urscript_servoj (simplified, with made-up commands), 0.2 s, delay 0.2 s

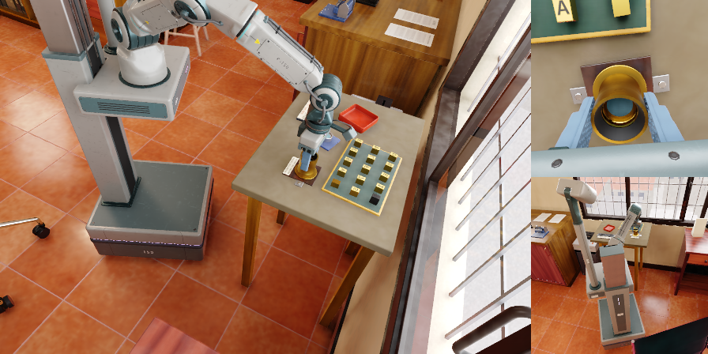R joints 49 55 32 75 -31 58 -163, 595 -322 851, 0 0 -100, -48 -88 0, 49. Torso joints 489. Base. Camera 423 -1013 1516, 5 68 -73, 100 2 9
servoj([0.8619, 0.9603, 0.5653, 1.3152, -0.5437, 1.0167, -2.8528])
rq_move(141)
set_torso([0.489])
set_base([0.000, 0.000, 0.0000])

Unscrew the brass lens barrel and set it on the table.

servoj([0.8646, 0.9539, 0.5674, 1.3197, -0.5401, 1.0232, -2.8547])
rq_move(165)
set_base([0.000, 0.000, -0.0003])
